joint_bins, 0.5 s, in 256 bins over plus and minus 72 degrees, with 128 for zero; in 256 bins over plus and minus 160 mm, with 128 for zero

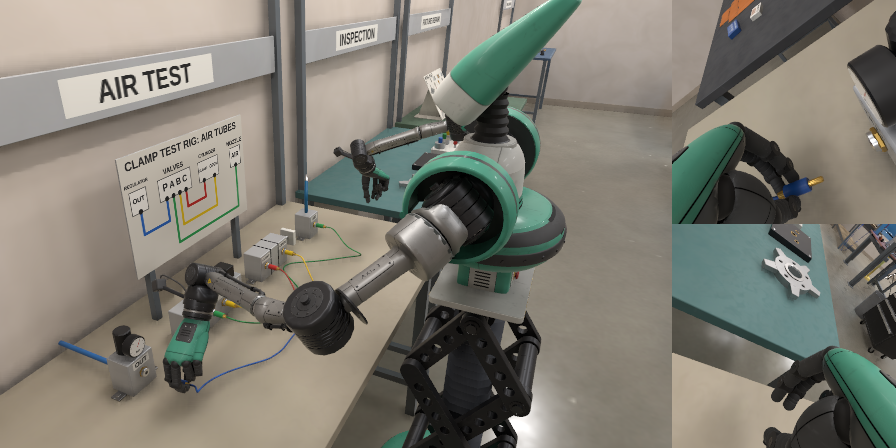R joints 88 67 -107 88 -120 94 -49, 442 -501 121, 1 -1 -100, -26 -97 1, 24, tips 15 27 124, 24 67 126, 7 66 125, -10 41 66, -22 39 59. L joints 45 46 -53 75 30 -102 120, 488 430 47, 0 0 -100, 19 -98 0, 7, tips 15 -36 124, 24 -59 126, 6 -56 125, -10 -43 56, -22 -42 51. Torso joints 371. Base. Camera -124 1016 798, 38 -82 -44, -90 -43 1

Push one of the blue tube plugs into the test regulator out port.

128 128 128 128 128 128 128 65 128 128 128 128 128 128 128 128 128 128 128 128 128 128 128 131 126 128 122 125 137 125 0 128 128 128 128 128 128 128 128 128 128 128 128 128 128 128 128 128 128 128
